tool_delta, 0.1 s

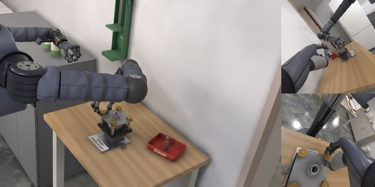R -59 824 1246, 1 100 0, -95 1 -31, 17, tips 15 31 124, 24 62 125, 5 63 125, -10 43 56, -22 41 51. L -230 758 1514, 43 77 -47, -52 64 57, 0, tips 32 -78 95, 29 -109 121, 6 -40 64, -10 -38 59, -22 -37 55. Camera 958, 6 50 86, 99 -12 0

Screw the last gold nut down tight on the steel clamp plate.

R499501500500500554485t501516495i499494498m500490496r500500500l501499501 L500501500500500500500t500499499i500499501m500500500r500500500l500500500
